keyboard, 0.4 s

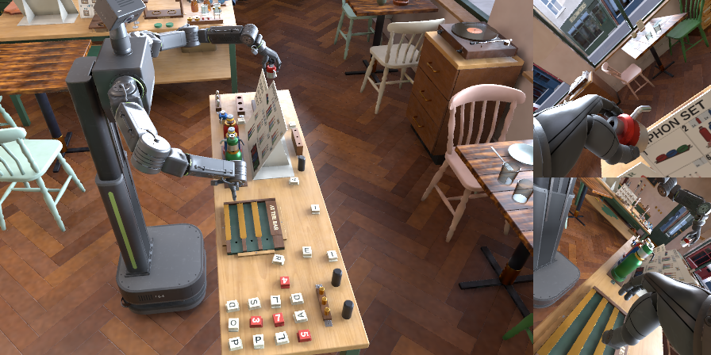R -127 1104 1172, 1 100 0, -11 0 99, 58, tips 13 4 104, 20 74 105, 5 75 105, -9 33 56, -18 32 50. L 16 971 1860, 0 100 -1, -98 0 -21, 40, tips 14 -12 105, 20 -66 105, 5 -64 105, -9 -36 47, -19 -35 42. Base. Camera 1312, 0 66 75, 100 1 0

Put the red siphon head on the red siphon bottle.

R> w1 x1 L> w1 x15 B -9 71 0.0
